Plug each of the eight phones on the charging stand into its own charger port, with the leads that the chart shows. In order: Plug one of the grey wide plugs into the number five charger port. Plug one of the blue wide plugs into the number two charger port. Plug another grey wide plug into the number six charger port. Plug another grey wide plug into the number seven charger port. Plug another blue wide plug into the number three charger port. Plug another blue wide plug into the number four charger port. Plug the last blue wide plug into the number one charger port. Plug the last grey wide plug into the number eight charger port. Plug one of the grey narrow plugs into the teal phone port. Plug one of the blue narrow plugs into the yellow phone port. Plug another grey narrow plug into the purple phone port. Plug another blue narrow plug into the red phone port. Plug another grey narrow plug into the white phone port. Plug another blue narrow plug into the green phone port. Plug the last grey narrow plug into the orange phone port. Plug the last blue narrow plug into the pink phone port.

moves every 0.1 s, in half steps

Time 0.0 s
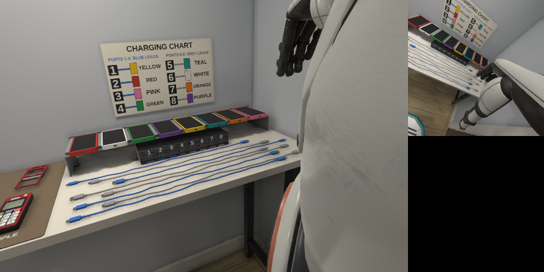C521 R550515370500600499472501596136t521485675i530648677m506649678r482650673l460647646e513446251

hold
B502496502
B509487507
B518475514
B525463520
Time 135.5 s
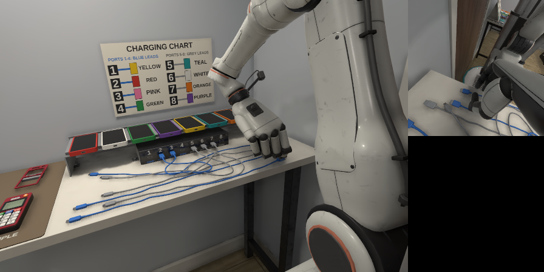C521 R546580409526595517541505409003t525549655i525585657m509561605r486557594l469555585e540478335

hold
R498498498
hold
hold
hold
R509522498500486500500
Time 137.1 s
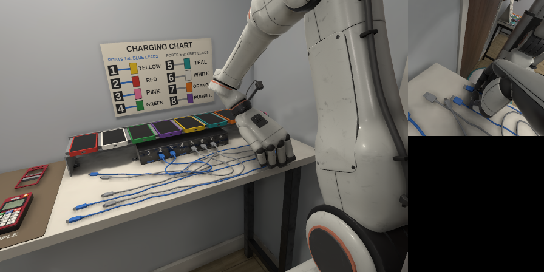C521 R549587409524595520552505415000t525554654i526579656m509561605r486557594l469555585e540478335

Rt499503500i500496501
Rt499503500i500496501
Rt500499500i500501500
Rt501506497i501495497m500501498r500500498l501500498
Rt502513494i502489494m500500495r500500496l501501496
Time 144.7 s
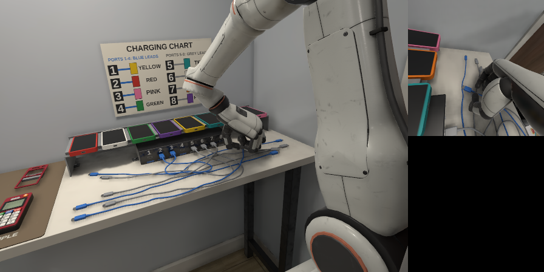C521 R526586431498596526599505489005t524548655i525586657m509562605r486557594l470555584e537477329

R498528508
R502514502
Rt500504500i499502501
hold
Rt500504500
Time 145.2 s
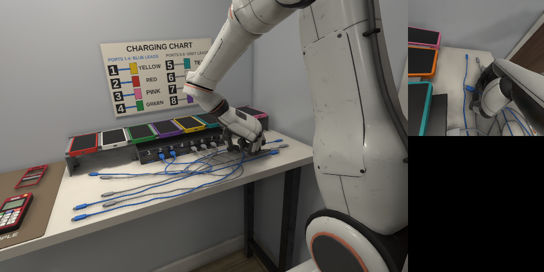C521 R526587431499596527599504489000t524552655i526585654m509562605r486557594l470555584e536478332

Rt500503500
Rt500503500i499503503
Rt500503500
Rt500503500
Rt500503500
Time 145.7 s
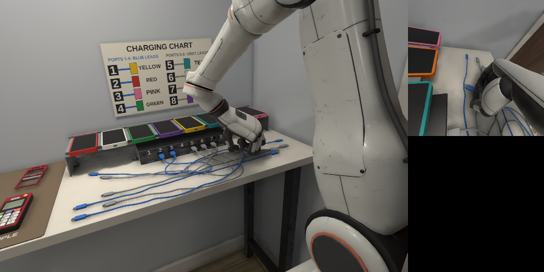C521 R526587431499596527599504489000t524556655i526585654m509562605r486557594l470555584e536478332

Rt500503500
Rt500503500
Rt500503500
Rt500503500
Rt500503500
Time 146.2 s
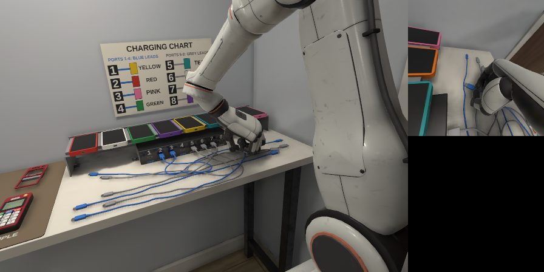C521 R526587431499596527599504489000t524561655i526585654m509562605r486557594l470555584e536478332

Rt500504500
Rt501505497i500496500m500500498r500500498l500500499
Rt502511493i502489497m500499495r500500496l501500496
Rt503516490i503484494r500500496l501501496
Rt502514491m500500495r500500496l501501496
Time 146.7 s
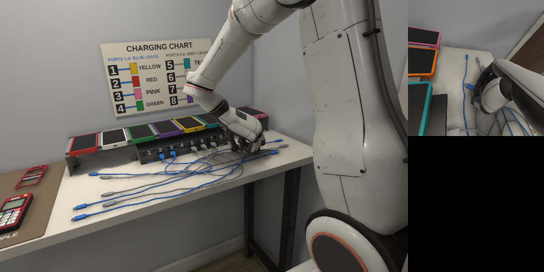C521 R526587431499596527599504489000t525564653i526583654m509561600r486557590l470556581e536478332

R498504502t502515491m500500495r500500496l501501496
R498498502m500500496r500501496
R498492500t502516490i502485493m500500496r500501496l500501497
R500484500i502484493m500500496r500501496l500501497
R500474498t503517490m500500496r500501496l500501497
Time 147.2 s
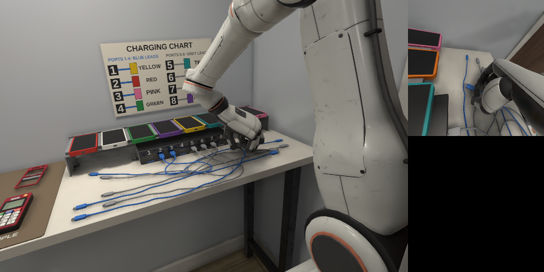C521 R525585431498596527599505489000t525564654i526582655m509562593r486558583l470558575e536477331

R502470498t503517489m500501496r499501497l500501497
R502476498t503518489i503484492r499502498l500501498
R500488500m500502498r499502498l500501499
R500496500
hold
hold
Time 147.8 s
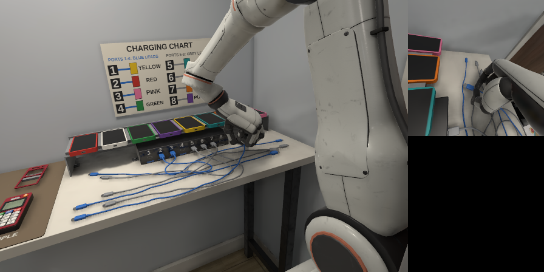C521 R525581431498596526599505489000t525564655i526582655m509564589r485560580l469559573e537477329

R526512510506490499500
R549526519511482498500
R539532511508488500500
R514526503504496501500r500501499
R502514498t502511492i502488494m500499503r500500502l501499502
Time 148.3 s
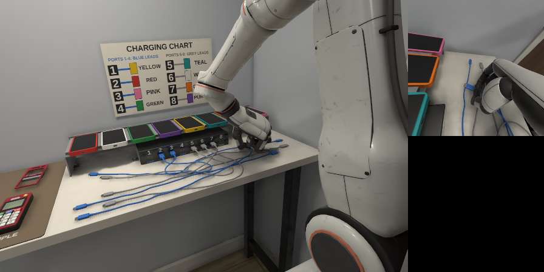C521 R532587434496595531600505498000t525564655i526582655m509564589r485560580l469559573e539476328

R502504498t500496498i500497498m500499508r500499505l501497508
Rt500485500i500503501m500497512r500499508l501498506
Rt499484501i499505502m500499507r500498506l501498508
Rt499486501m500500503r500499503l501499506
Rt500492501i499504502m500500503r500500503l501499504
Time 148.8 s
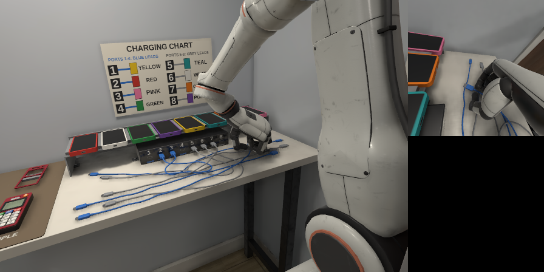C521 R532588434496595531600505498003t524548654i526584656m509561600r486558589l470555583e539476328

Ri499504502m500500503r500500503
R502502498t500500501m500500503r500500503
R508506500t500502500m500501503r500500503
R514508501t500505499i500499501r500499502
R512508501t500506500i501496501
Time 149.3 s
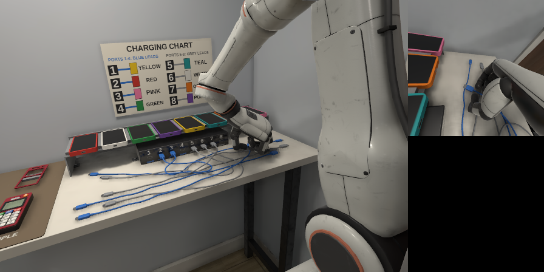C521 R533588434496595531600505498005t525547654i526584655m509561605r486558593l470555584e539476328

Ri500497501
Ri500497501
Rt499503500i500497501
Ri500496501
Rt499504500i500496501
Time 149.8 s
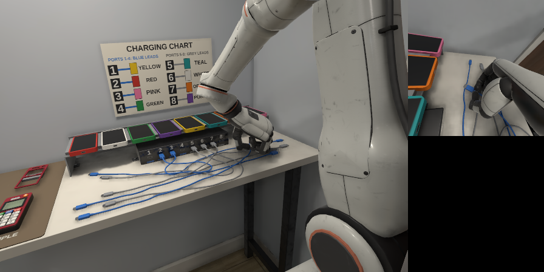C521 R534588435496595531600505498000t525553654i526578656m509562605r486557593l470555584e539476328

Ri500501501
Rt500504501
R500508498t500499500i500500501
Rt501505497i501493497m500500498r500500498l500501498
Rt501512493i502487493m500499495r500500496l501500496
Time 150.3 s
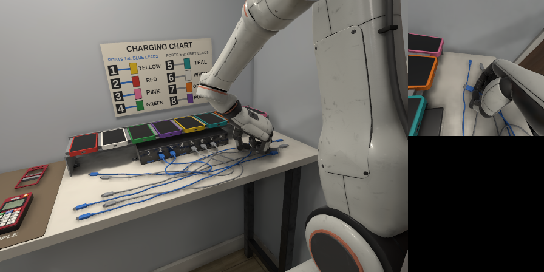C521 R534588434496595531600505498000t525555654i527576656m509562605r486557593l470555584e539476328

R500506498t502518491i503483490r500500496l501501496
R500498498i503485492m500500495r500500496l501501496
R500490498t502514493i503487493m500500495r500500496l501501496
R500482500t501512494i502488494m500500496r500501496
R500478500t501509496i502491496m500500496r500501496l500501497
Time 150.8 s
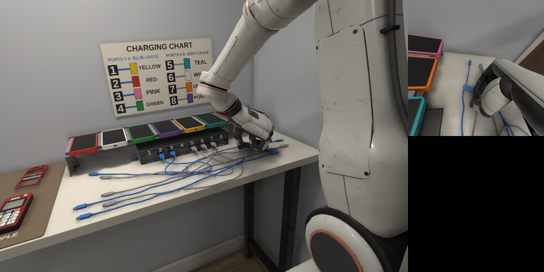C521 R534586434496595531600505498000t525557653i527574655m510561596r486557586l470557577e540476327

R500474500t501506497i501494497m500500496r500501496l500501497
R502472498t500507497i499493497m500500496r499501496l500501497
R502480498t501505498i500495498m500501497l500501498
Rt501503499i501497499m500502500r499502500l500501500
R500500500m500501503r500501502l501499502
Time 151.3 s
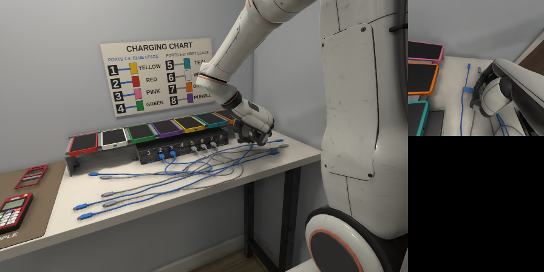C521 R534581434496595531600505498000t524556655i527574656m510562591r486559581l469559574e541475325

Rm500500504r500500504l501499503
Rm499499504l501499503
Rr500500502
R497492493501494504500r500500501
R491482486505482513500i500497498m500500501l500500501
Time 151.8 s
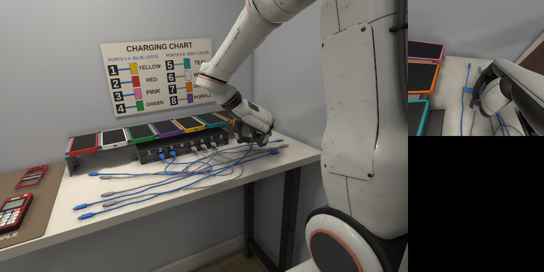C521 R533581434495595531600505498000t524555655i527574656m509562596r486559586l470557577e541475324

R483474476505476522500r500500501
R473474467505472526500
R455478461503474523500m500500501
R433486450504478519500l501499501
R418494445501484513500m500500502r500499501
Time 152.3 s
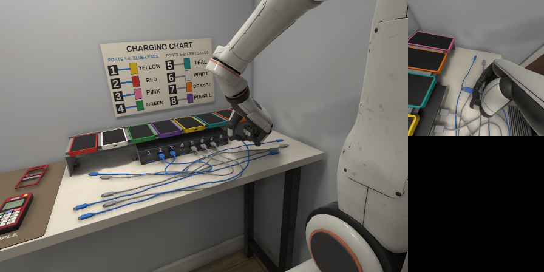C521 R521575425469590531594525522000t524556655i527575656m509562597r486559587l469557579e550473305

R414500444500490508500
R412506445499494506500r500500501l500500501
R410508445499494506500m500500501r500500501
R411512449499494506500
R408514455499494506500
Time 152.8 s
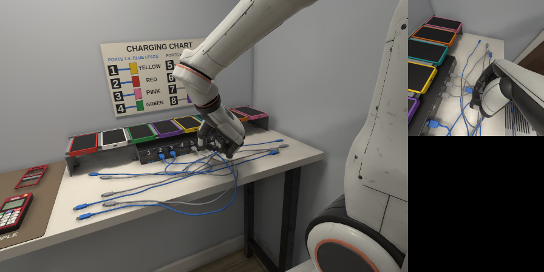C521 R499576412463588530592529528000t524556654i527575656m509561599r486558588l469556580e552473303

R416518481
R431526517497496503500
R452526540
R470518542
R484508535m500501501
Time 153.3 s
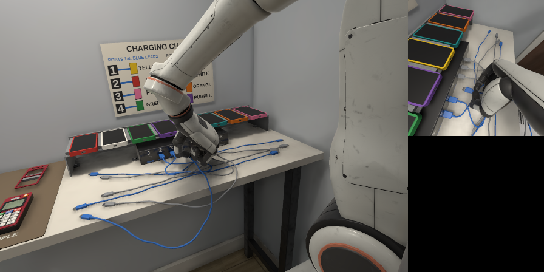C521 R480582414461588528590530530000t524556654i527575656m509561599r486558588l469556580e541474314

R492504527
R496500516
R499498506
Rl501500500
Rm500500499r500500499
Rm500500498l501500499
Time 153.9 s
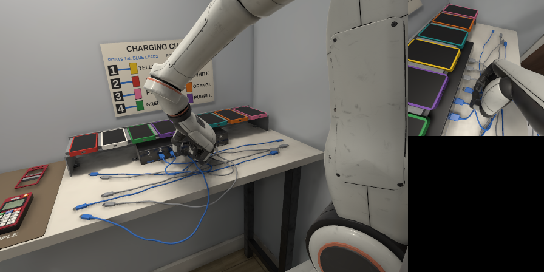C521 R478583418461587528590531530000t524556654i527575656m509562599r486558588l470556580e539474317

hold
R500500502503500507500
R499500506509502516500
R501498506510502519500
hold
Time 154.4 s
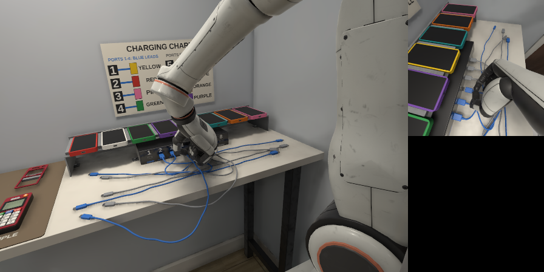C521 R477583419453582533587537531000t524556654i527575656m509562598r486558588l470556579e542474315

R502498500
Rm500500501
Rm499500500
hold
Rm500500499
R502500502
Rr500501499
hold
